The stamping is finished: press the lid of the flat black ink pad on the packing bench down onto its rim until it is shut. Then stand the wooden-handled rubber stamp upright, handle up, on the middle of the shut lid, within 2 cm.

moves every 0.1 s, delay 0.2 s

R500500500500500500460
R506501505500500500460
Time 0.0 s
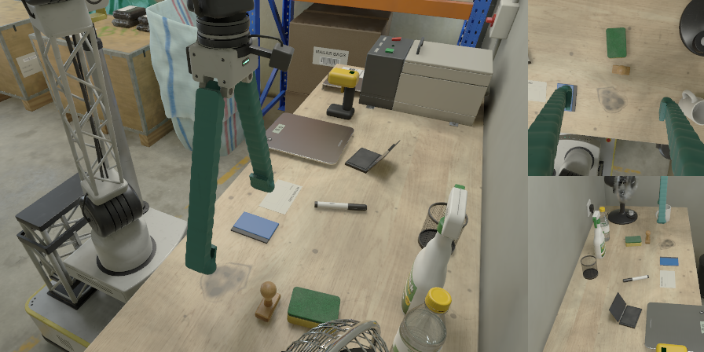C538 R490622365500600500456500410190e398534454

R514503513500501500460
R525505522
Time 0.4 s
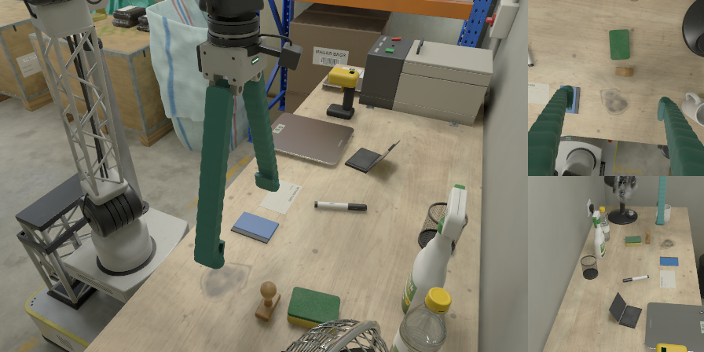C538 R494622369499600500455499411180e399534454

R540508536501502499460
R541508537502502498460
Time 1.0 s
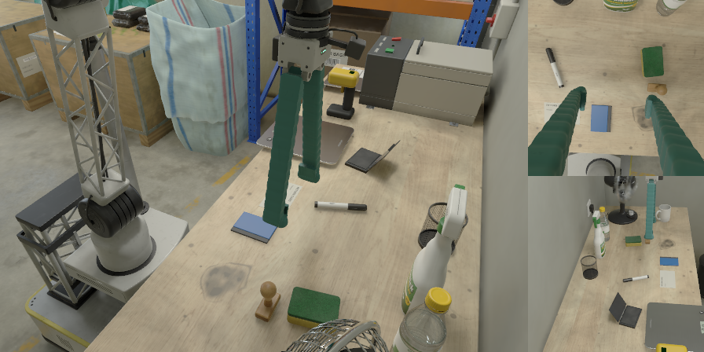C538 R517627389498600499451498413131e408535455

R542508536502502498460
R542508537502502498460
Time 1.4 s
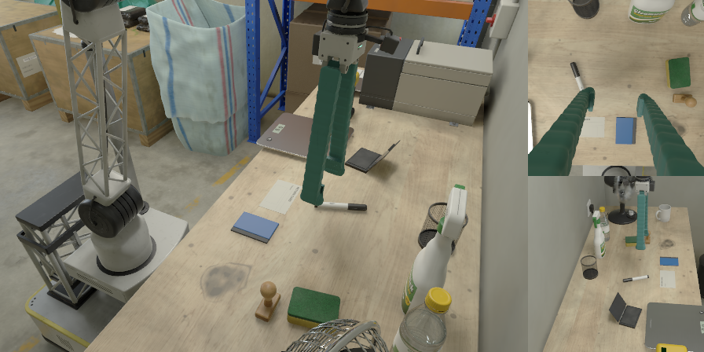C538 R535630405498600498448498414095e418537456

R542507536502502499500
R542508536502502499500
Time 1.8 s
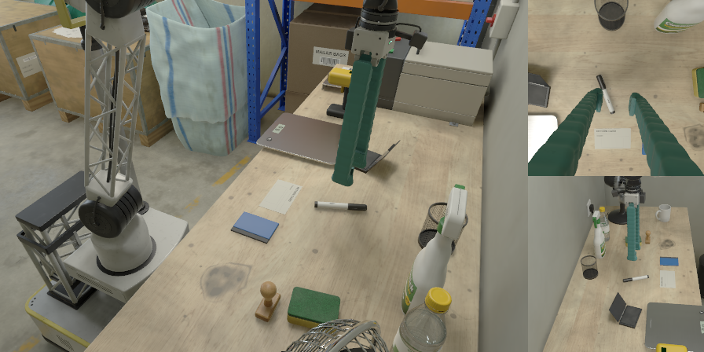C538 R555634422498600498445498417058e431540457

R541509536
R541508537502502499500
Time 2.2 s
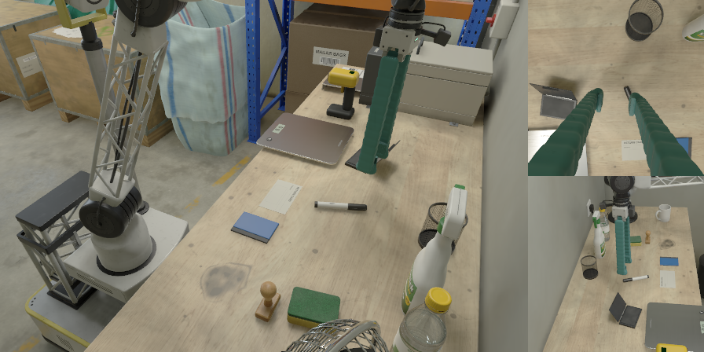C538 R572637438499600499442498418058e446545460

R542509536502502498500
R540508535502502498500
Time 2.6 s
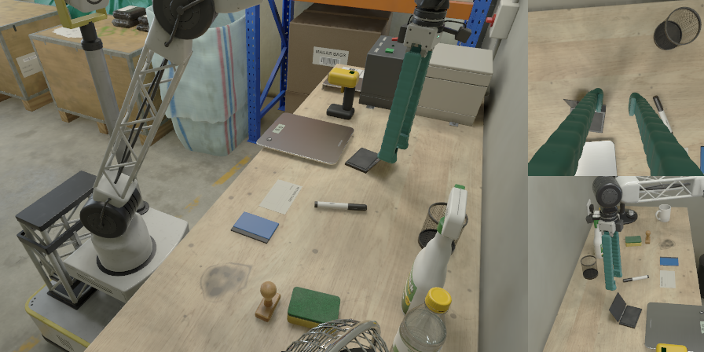C538 R590641453499600499439499421058e462553464

R523505520
R512501510
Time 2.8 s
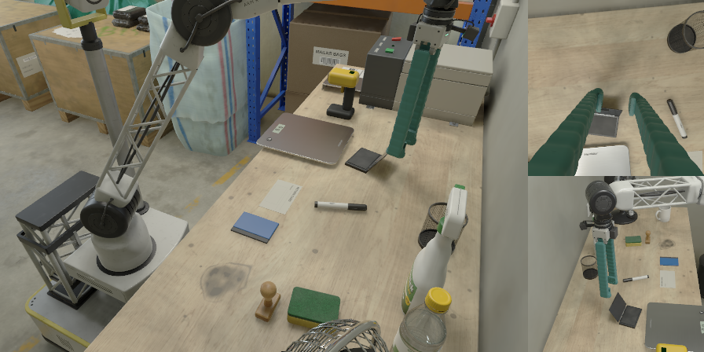C538 R598642461499600499438498422058e470557467

R505501504
hold
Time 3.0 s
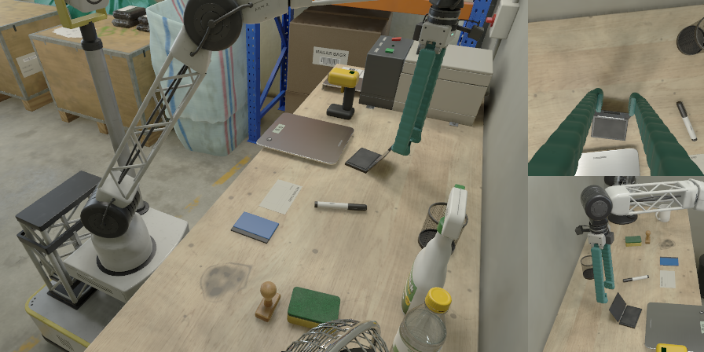C538 R601643464499600499437499422058e476561469

hold
R499501499
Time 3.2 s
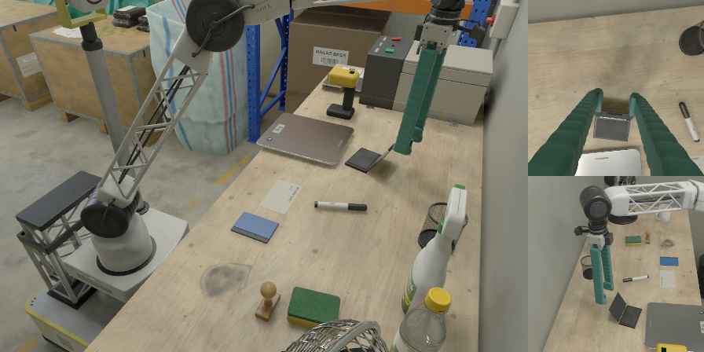C538 R603643465499600499437499422058e477561469

R498511499
R497521500
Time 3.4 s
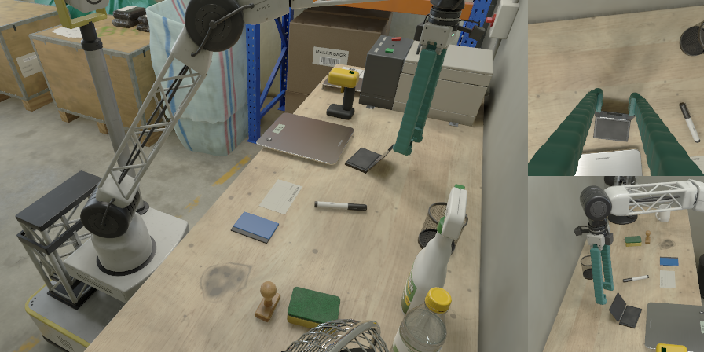C538 R603643465500600500437500422058e476561469

R495523502
R492517505
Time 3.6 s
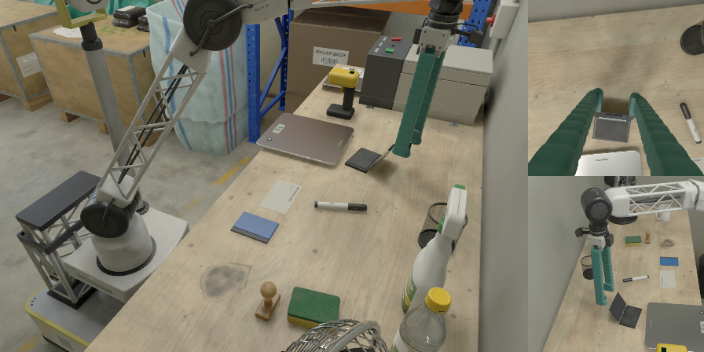C538 R602645464500600500437500422058e476561469

R490507507
R490498508
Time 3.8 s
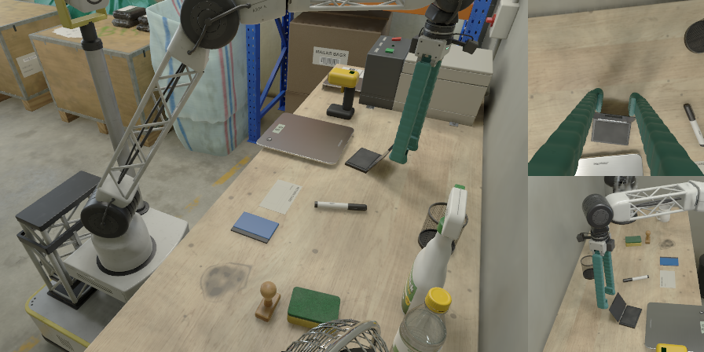C538 R601651465500600500437500422058e474560469

R490492507
R491491507
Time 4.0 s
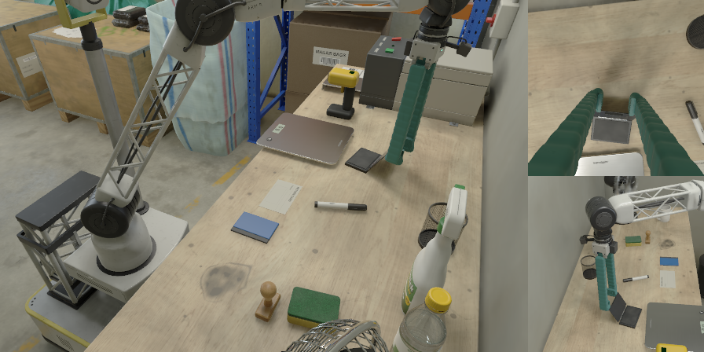C538 R599652467500600500437500422058e471558469

R492491506
R492492506
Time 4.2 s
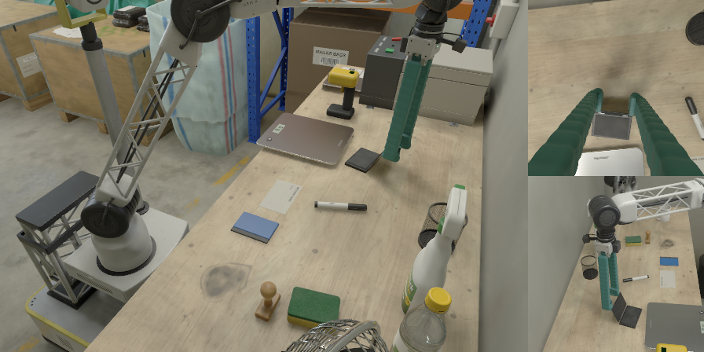C538 R597650468500600500437500422058e469556470

R491495507
R490498508
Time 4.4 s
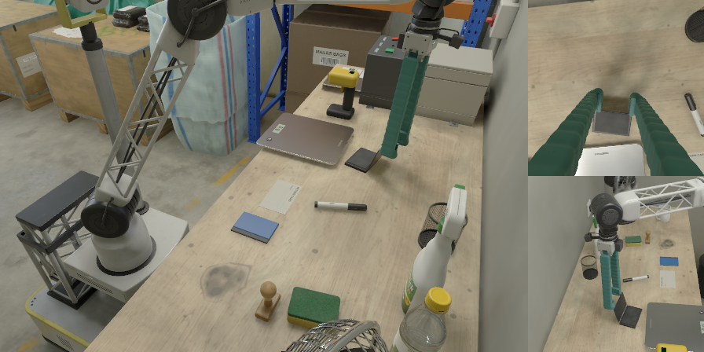C538 R595649470500600500437500422058e467555471

R488500509
R487503510
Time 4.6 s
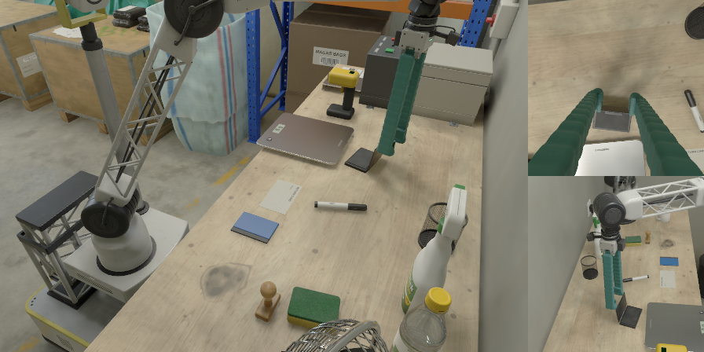C538 R593648471500600500437500422058e466554471

R487505511
R486507511
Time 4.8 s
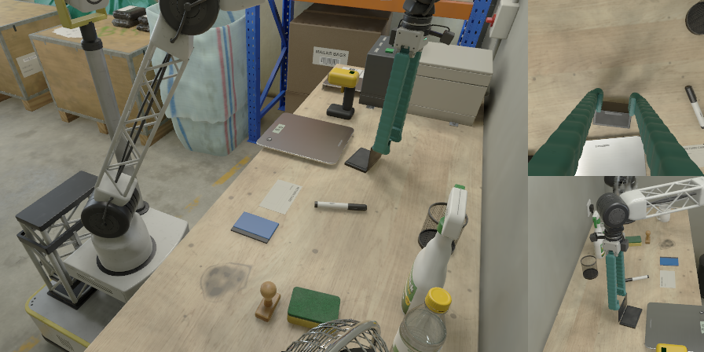C538 R591648473500600500437500422058e463553472

R485508511
R485510512
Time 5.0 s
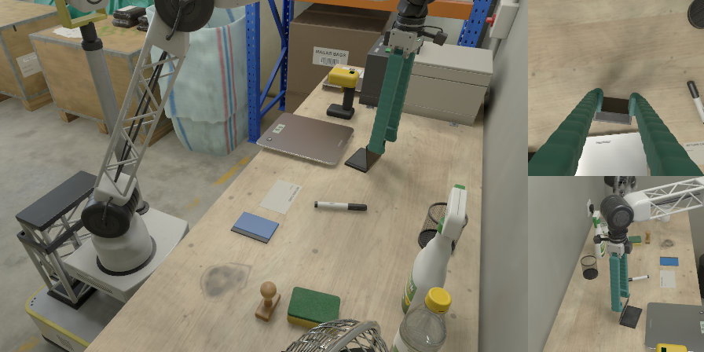C538 R588650476500600500437500422058e460552473

R485513512
R484514512
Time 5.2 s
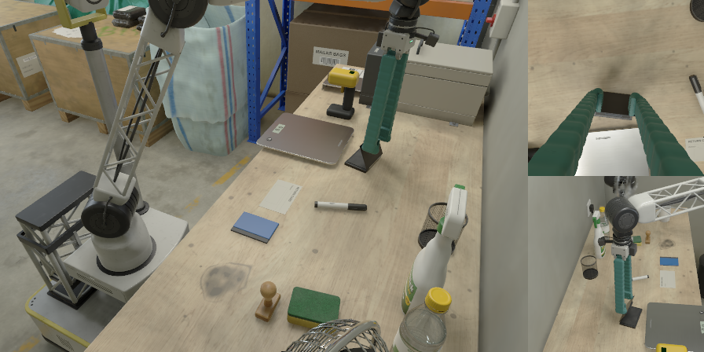C538 R586651477500600500437500422058e457550474

R486516510
R489518509
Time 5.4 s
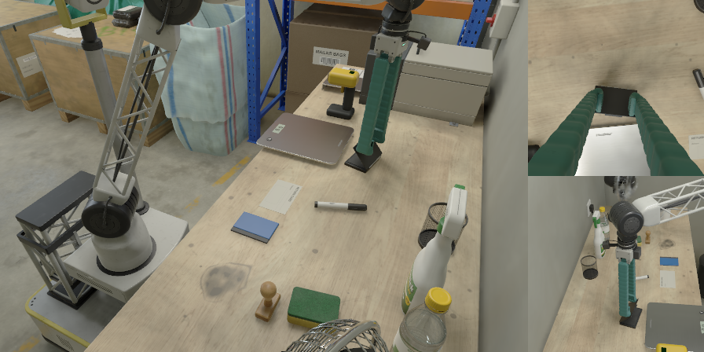C538 R583654480500600500437500422058e454549475

R493517506
R496515503
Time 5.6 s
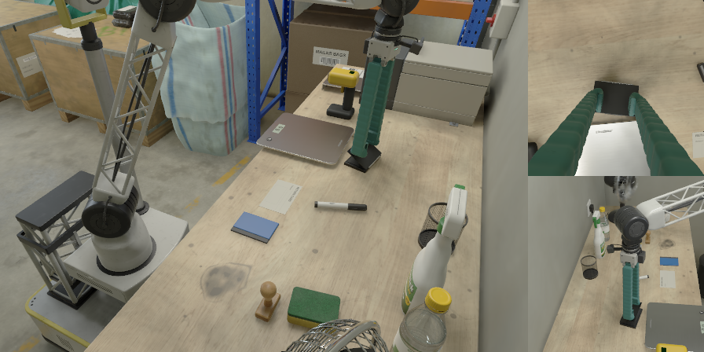C538 R579657482500600499437500422058e451547476

R497512501
R499510500
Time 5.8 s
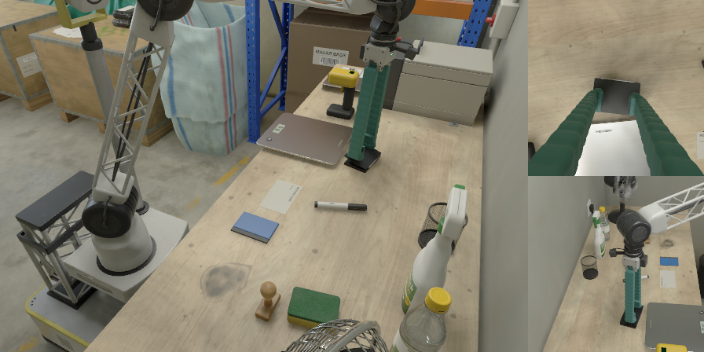C538 R578662484500600500437500422058e450547476

hold
R500505500
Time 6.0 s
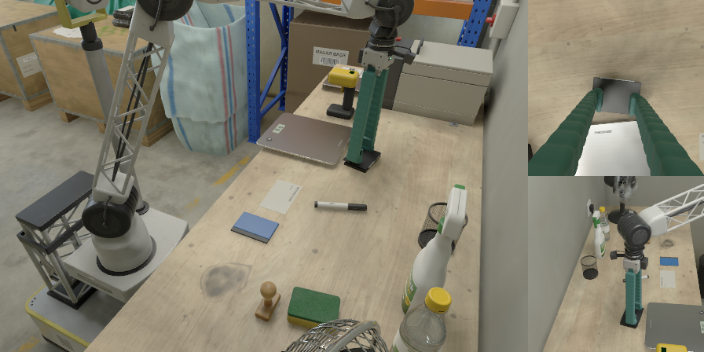C538 R577664484500600500437500422058e449547476

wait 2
R500494500
R499483499
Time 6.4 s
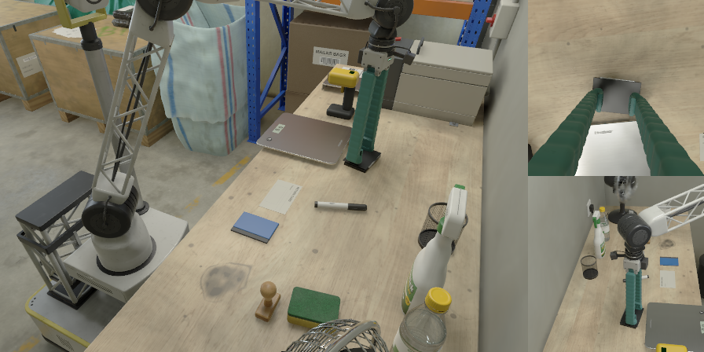C538 R577664484500600500437500422058e449546476

R496466494
R493458487
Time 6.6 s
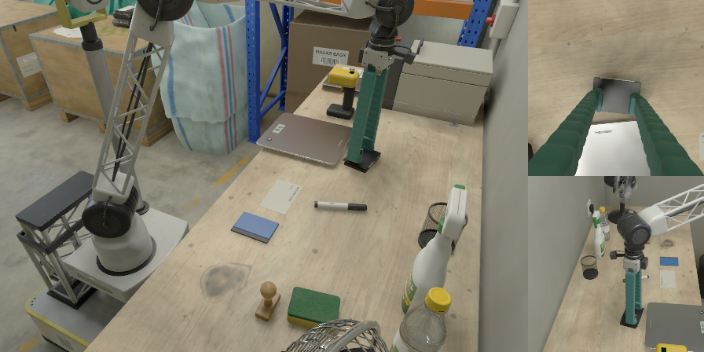C538 R577663484500600500437500422058e449547476

R486462475
R480473464
